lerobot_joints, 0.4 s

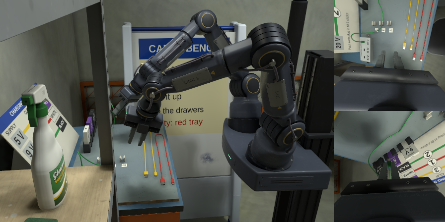R joints -18 38 -5 94 -66 26 -86, 630 -118 147, 64 -2 -77, 39 87 30, 9. L joints 18 25 24 97 -19 44 102, 536 189 170, 31 -28 -91, -95 -5 -31, 23. Torso joints 526. Base. Camera 476 1046 630, -5 -92 -38, -100 5 0
{"right_j1.pos": -18.4, "right_j2.pos": 38.2, "right_j3.pos": -4.8, "right_j4.pos": 94.0, "right_j5.pos": -65.9, "right_j6.pos": 25.8, "right_j7.pos": -86.4, "right_grip.pos": 8, "left_j1.pos": 17.5, "left_j2.pos": 24.9, "left_j3.pos": 23.8, "left_j4.pos": 96.6, "left_j5.pos": -19.5, "left_j6.pos": 43.7, "left_j7.pos": 102.1, "left_grip.pos": 21, "t1.pos": 526.4, "forward.pos": 0.0, "left.pos": 0.0, "turn_left.pos": 0.0}

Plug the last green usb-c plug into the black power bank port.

{"right_j1.pos": -21.1, "right_j2.pos": 41.2, "right_j3.pos": -17.8, "right_j4.pos": 93.3, "right_j5.pos": -99.0, "right_j6.pos": 12.1, "right_j7.pos": -67.7, "right_grip.pos": 0, "left_j1.pos": 17.5, "left_j2.pos": 25.0, "left_j3.pos": 23.7, "left_j4.pos": 96.6, "left_j5.pos": -19.5, "left_j6.pos": 43.6, "left_j7.pos": 102.1, "left_grip.pos": 21, "t1.pos": 527.1, "forward.pos": 0.2, "left.pos": 0.0, "turn_left.pos": 0.0}
